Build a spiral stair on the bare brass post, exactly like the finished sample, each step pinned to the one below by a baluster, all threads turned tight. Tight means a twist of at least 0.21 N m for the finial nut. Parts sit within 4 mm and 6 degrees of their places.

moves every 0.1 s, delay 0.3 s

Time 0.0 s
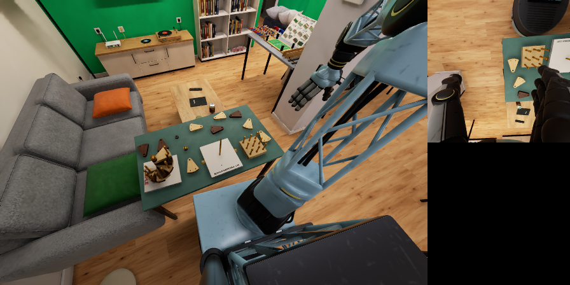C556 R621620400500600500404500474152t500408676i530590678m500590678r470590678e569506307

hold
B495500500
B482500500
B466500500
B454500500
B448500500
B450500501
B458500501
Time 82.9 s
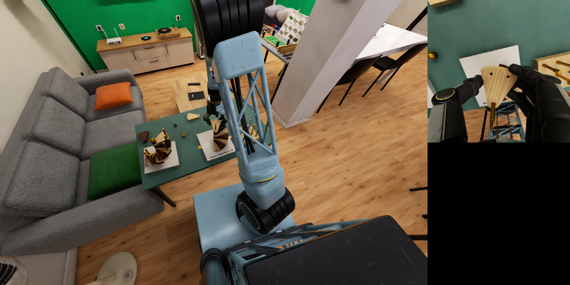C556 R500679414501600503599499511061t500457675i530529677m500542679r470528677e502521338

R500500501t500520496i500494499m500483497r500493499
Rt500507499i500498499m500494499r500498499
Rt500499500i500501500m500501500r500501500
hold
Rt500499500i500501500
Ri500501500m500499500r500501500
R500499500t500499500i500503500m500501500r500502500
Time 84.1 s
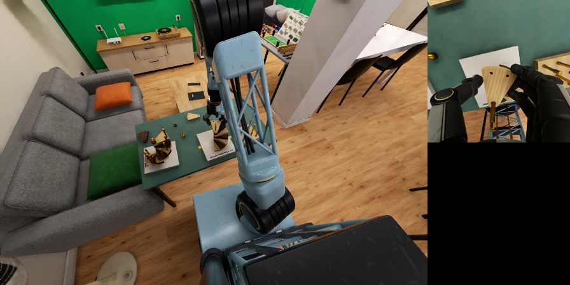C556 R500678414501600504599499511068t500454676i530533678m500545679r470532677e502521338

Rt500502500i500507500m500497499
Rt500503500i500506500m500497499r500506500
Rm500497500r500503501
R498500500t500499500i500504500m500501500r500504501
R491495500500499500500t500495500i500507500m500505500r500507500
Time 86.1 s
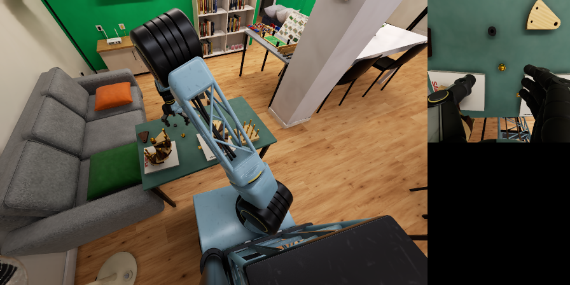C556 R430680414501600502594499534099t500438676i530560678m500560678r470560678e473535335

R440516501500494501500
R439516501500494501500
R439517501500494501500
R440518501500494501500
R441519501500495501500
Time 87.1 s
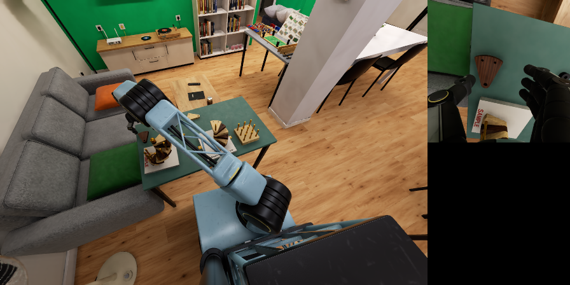C556 R369697415502600500585499552099t500438676i530560678m500560678r470560678e443576341

hold
hold
R501500500500500500500
R501502500t500504500i500498500m500498500r500498500
R501512500t500507500i500494500m500494500r500495500
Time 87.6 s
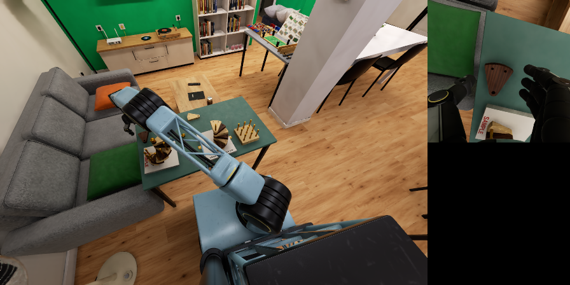C556 R363700415500600500584500554099t500438676i530560678m500560678r470560678e440585343

R501524499500499500500t500511500i500491500m500491500r500491500
R500528499t500510500i500489500m500489500r500489500
R500523500i500488500m500489500r500488500
R501512500t500506500i500488500m500488500r500488500
R501504500t500507500i500488500m500488500r500488500
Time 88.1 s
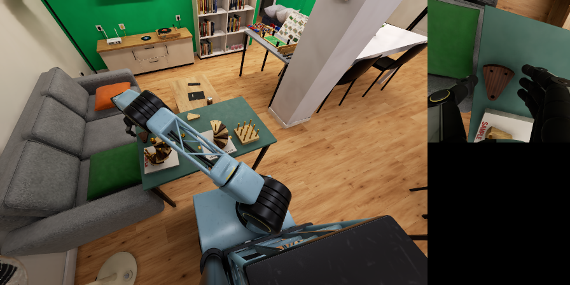C556 R363707414501600500584500554086t500445676i530554678m500554678r470554678e439588343

Rt500510500i500488500m500488500r500488500
Rt500499500i500488500m500501500r500488500
Ri500488500m500503500r500488500
Rt500501500i500493500m500499500r500493500
Rt500512498i500499499m500492499r500499499
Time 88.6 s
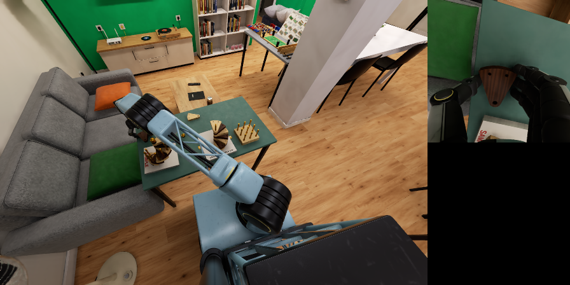C556 R363712414500600500584500554063t500453676i530537678m500540678r470537678e438591344

Rt500523496i500496498m500486498r500496498
Rt500530493i500492497m500483497r500492497
Rt500526494i500489497m500482497r500490497
Rt500526494i500488497m500478496r500488497
hold
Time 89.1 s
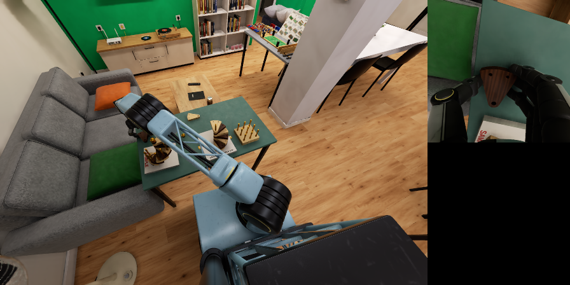C556 R363712414500600500584500554062t500456675i530530677m500542678r470529677e438591344

Ri500490498
Ri500491498
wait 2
R500489500
R503478500
R515469500
R531469499
R546468500
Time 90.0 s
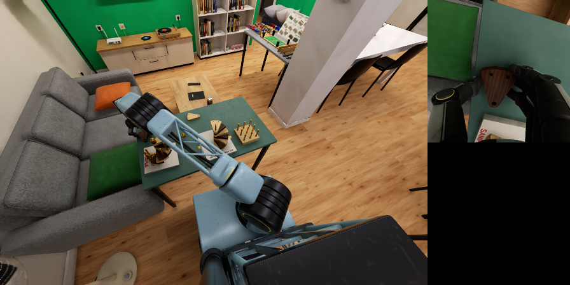C556 R363709414500600500584500554062t500457675i530528677m500542679r470529677e439590344

R555468499
R560469499
R561471498
R563473499
R563474499
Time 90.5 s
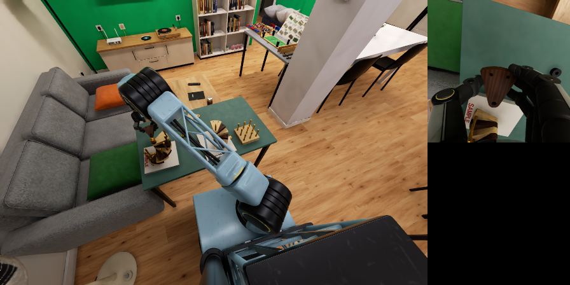C556 R383693414499600500584500554062t500457675i530528677m500542679r470529677e448567341

R563475499499501498500
R562475499
R562476499
R563477499500500499500
R564478499
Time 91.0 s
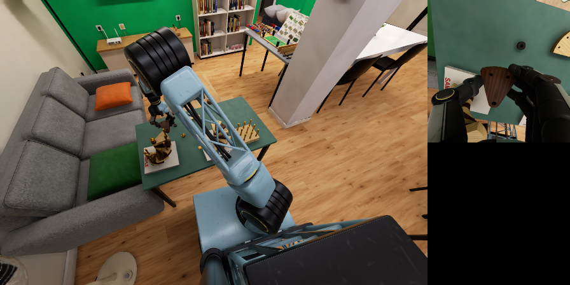C556 R415680414500600500584500554062t500457675i530528677m500542679r470529677e465543338

R564478499
R564478499
R564479499
R564480500
R564482500
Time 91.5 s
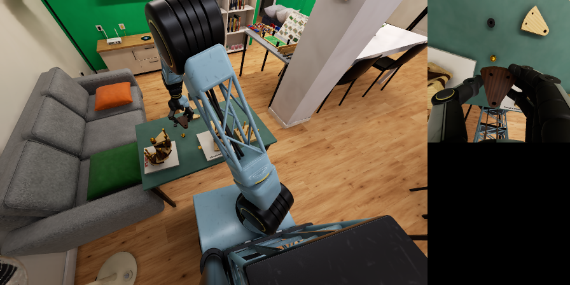C556 R448668413500600501584499554062t500457675i530528677m500542679r470529677e484526333

R564484500
R561487499
R548494499500501499500
R532500499
R515503500
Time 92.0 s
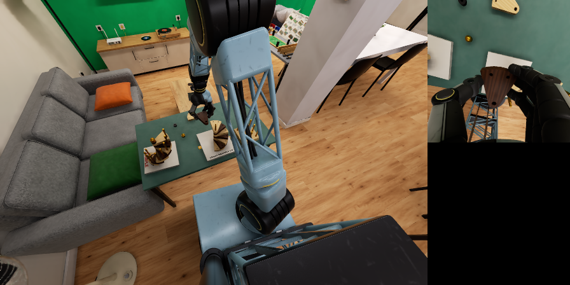C556 R481659413500600501584499554062t500457675i530528677m500542679r470529677e502515328

hold
hold
hold
R500503500499500499500
R500508500
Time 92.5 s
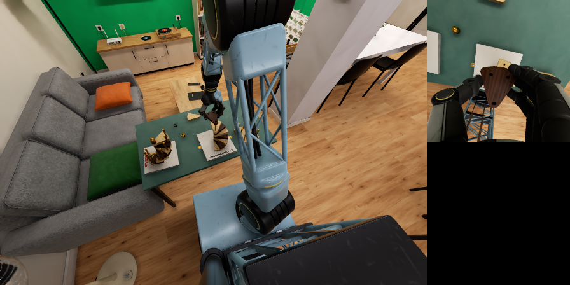C556 R493659413501600501585499553062t500457675i530528677m500542679r470529677e508513327

R499512500
R500513499
R500512500
R500511500i500492498m500477495
R500507500
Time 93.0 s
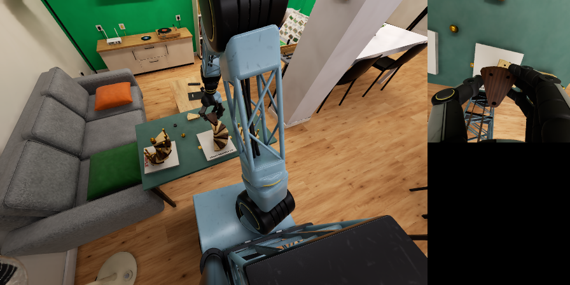C556 R493662413502600500585499553062t500457675i530528677m500542679r470529677e507514329

hold
hold
R500512500
R500524500
R500526500
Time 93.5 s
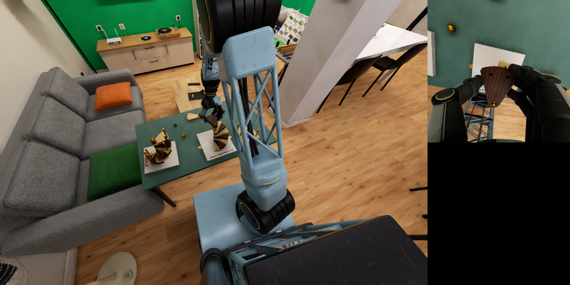C556 R493666413502600500585499553062t500457675i530528677m500542678r470529677e506516332

R500517500
R500507500
R500503500
hold
hold
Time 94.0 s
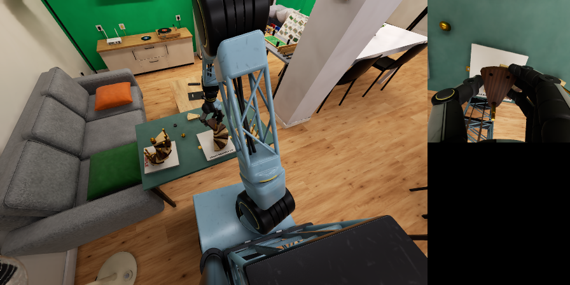C556 R493675413502600500585499553062t500457675i530528677m500542678r470529677e503520337

Rt500520496i500494499m500483497r500491498
Rt500507499i500498499m500494499r500497499
Rt500499500i500501500m500501500r500501500
hold
Rt500499500i500501500r500501500
Ri500501500m500501500r500501500
Rt500498500i500502500m500501500r500502500
Ri500502500m500501500r500502500
R500499499i500502500m500501500
R500492499
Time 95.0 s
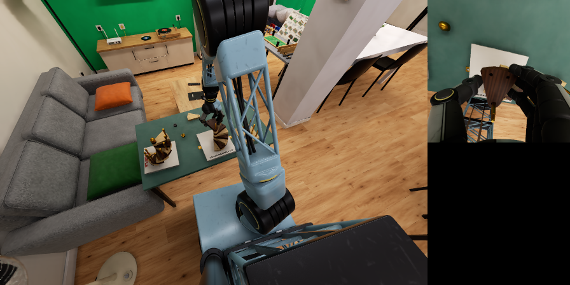C556 R493676413502600500585499553067t500455676i530529677m500545679r470531678e503520337

R501485500t500501500i500501500
R501481500t500502500
R500483500i500503500m500499500r500503500
R499490500t500503500i500507500m500498499r500507500
Ri500508500m500497499r500508500
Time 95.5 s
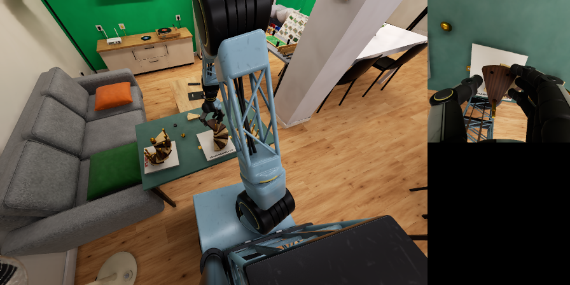C556 R493673413502600500585499553069t500453676i530532677m500546679r470533678e504519336

Rm500496499
Rm500497500
R500499501500499500500t500498500i500504500m500500501r500503500
R495495506500495500500t500495500i500507500m500505500r500506500
R487492514500490500500t500491500i500510500m500508500r500509500
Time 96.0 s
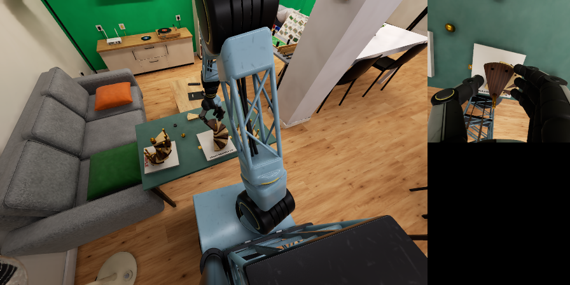C556 R493668413502600500585499553064t500456676i530539677m500543678r470540678e505517333

R475499527500481500500t500489501i500512501m500511500r500511501
R466510537500473500500t500488500i500512501m500511500r500512500
R461520542500468500500t500488500i500512500m500512500r500512500
R460524543500468501500i500508500m500508500
R460527542500468501500t500494500
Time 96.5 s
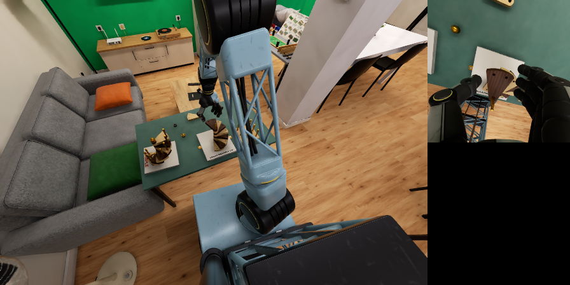C556 R487666419502600500576499565076t500450676i530549678m500549678r470549678e504519336

R461530543500469501500
R461532541500469501500
R462533541501470501500
R462536540501471501500
R465537537501473501500
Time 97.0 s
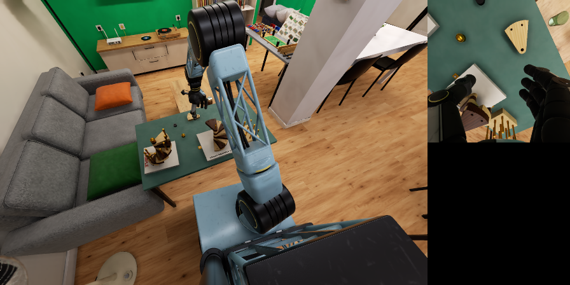C556 R467679440501600499528500596099t500438676i530560678m500560678r470560678e497537357

R474534528501479501500
R483527518501486501500
R491515509
hold
hold
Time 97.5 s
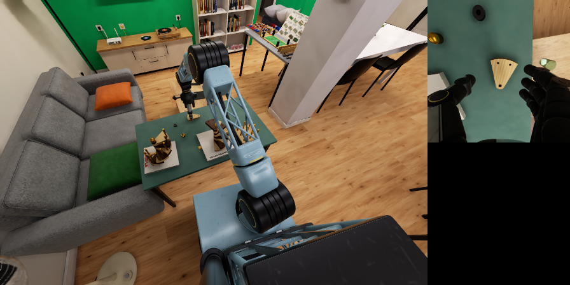C556 R449696459501600499480501598100t500438676i530560678m500560678r470560678e492562374

hold
R501513500t500504500i500499500m500499500r500498500
R502526499500499501500t500507500i500495500m500495500r500494500
R502530499t500511500i500492500m500492500r500491500
R501523500t500510500i500489500m500489500r500489500
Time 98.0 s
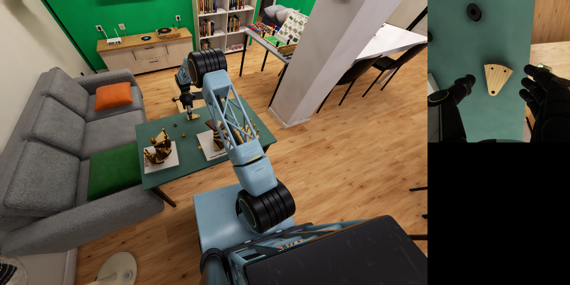C556 R446700462500600500474500597100t500438676i530560678m500560678r470560678e491567377

R500512499i500488500m500488500r500489500
R500505500t500505500i500488500m500488500r500488500
Rt500506500i500488500m500488500r500488500
Rt500509500i500488500m500488500r500488500
Rt500511500i500488500m500488500r500488500
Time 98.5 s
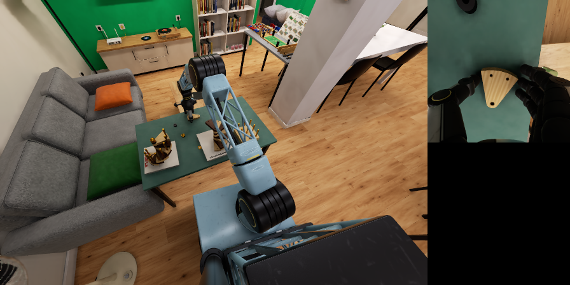C556 R447712461500600499474500596079t500448676i530550678m500550678r470549678e490573380

Rt500499500i500488500m500501500r500488500
Ri500488500r500489500
Rt500511498i500497499m500494498r500499499
Rt500523495i500498498m500486497r500497498
Rt500532492i500498498m500482496r500494497
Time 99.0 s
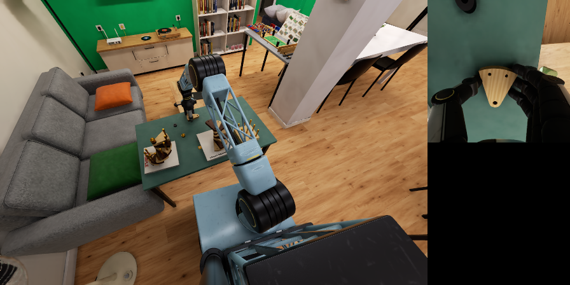C556 R447712461500600500474500596063t500454676i530535679m500540679r470532678e490573380

Rt500527493i500494498m500481496r500491497
Rt500526493i500489497m500477495r500490497
Rt500525494i500488497m500476495
hold
Rr500490498
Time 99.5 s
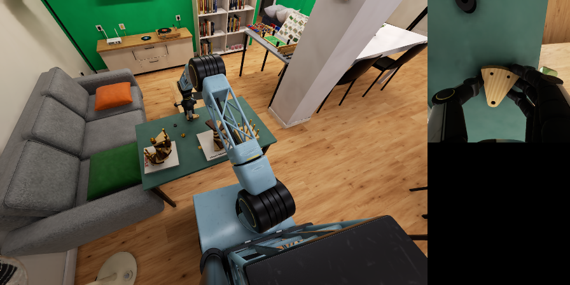C556 R447712461500600500474500596061t500458675i530532678m500543678r470528677e490573380

hold
R501497500
R501487499
R502474498500501500500
R508460489500505500500
R516452479500509500500
R523450470500512500500
R527452465500514500500
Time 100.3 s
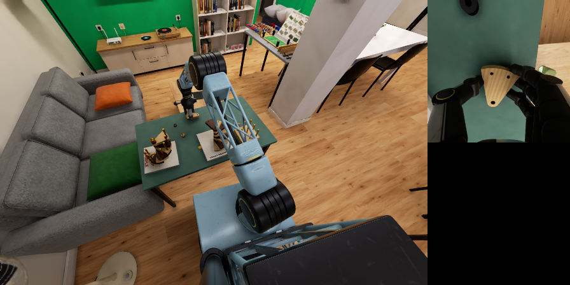C556 R447707461499600500474500597061t500458675i530531677m500542678r470528677e491569378

R529456461499515499500
R531457458499517499500
R532459457499518499500
R533460456499518500500
R535463454499518500500
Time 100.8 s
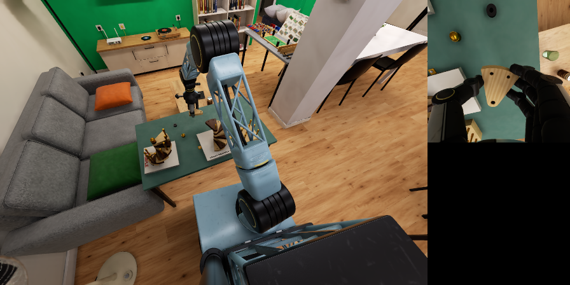C556 R459683446499600501495499600061t500458675i530531677m500542678r470528677e498543363

R536466454499518499500
R535471454499519499500
R533477456499518499500
R526489465499514499500
R516501478499509499500
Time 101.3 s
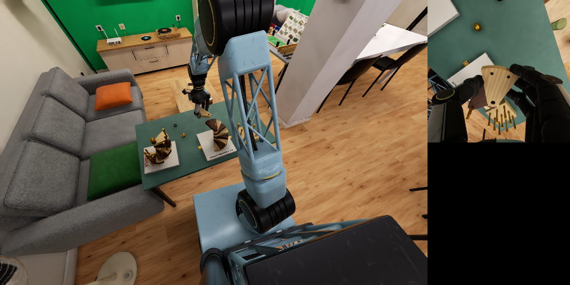C556 R476663423499600502527498596061t500458675i530531677m500542678r470528677e507520339

R507507490
hold
hold
hold
R500504501499500500500
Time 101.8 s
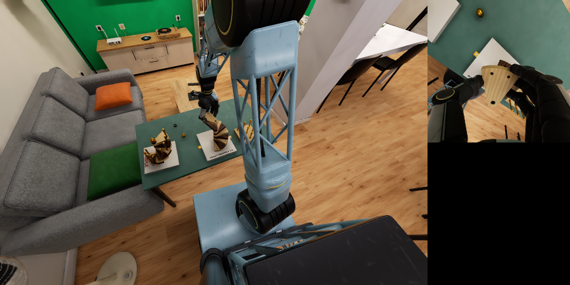C556 R488659408500600502547498588061t500458675i530531677m500542678r470528677e513511326

R500508501
R500511500
R500512499
R500512500
R500512500
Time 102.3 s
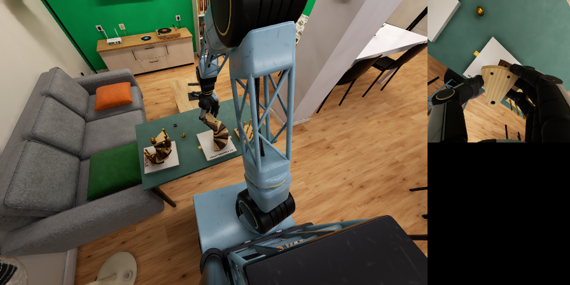C556 R488660408501600501547499588061t500458675i530531677m500542678r470528677e512512327

R500508500
hold
hold
hold
R500506500
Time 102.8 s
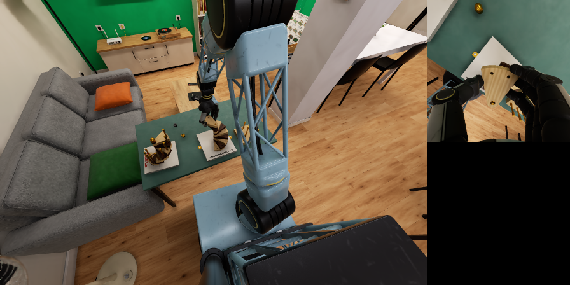C556 R488666408501600501547499588061t500458675i530531677m500542678r470527677e510514331

R501512500
R500513500500500501500
R500509500
hold
R500502500
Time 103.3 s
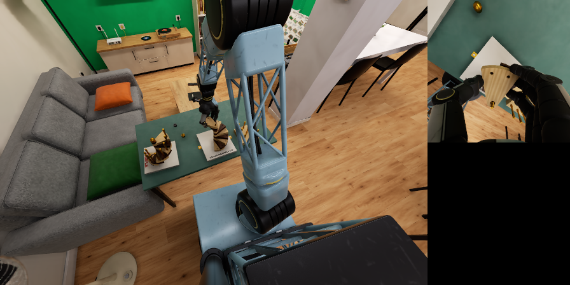C556 R488670408501600501547499588061t500458675i530531677m500542678r470527677e510515332

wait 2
Rt500513498i500495499m500488498r500496499
Rt500501500i500499500m500499500r500499500
Rt500499500i500501500m500501500r500501500
hold
Rt500500499i500501500m500501500r500501500
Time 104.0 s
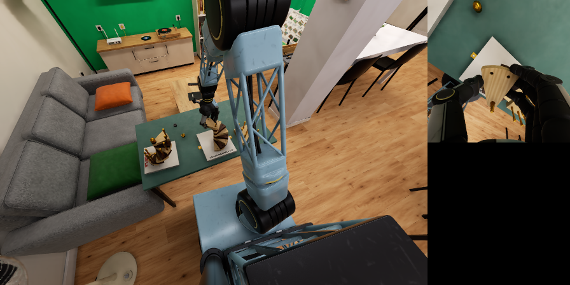C556 R488671408500600501547499588061t500458675i530531677m500542678r470527677e509516334

Rt500499500i500501500r500501500
Rt500499500i500502500m500501500r500502500
Rt500499500i500503500m500501500r500502500
R501496500t500499500
R501488500
R500483500t500501500
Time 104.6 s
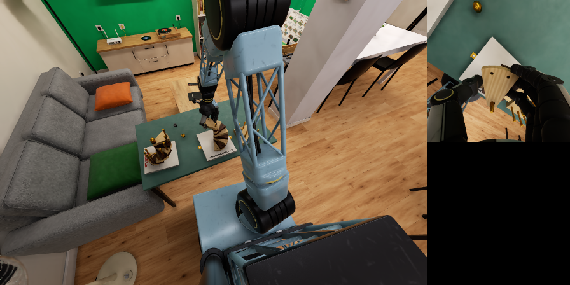C556 R488671408500600501547499588067t500455675i530533678m500545678r470530677e509516334

R500482500m500499500r500501500
R500487500i500504500m500498500r500505500
R500493500t500502500i500505500m500497500r500509500
Ri500505500
Rm500497499r500506500
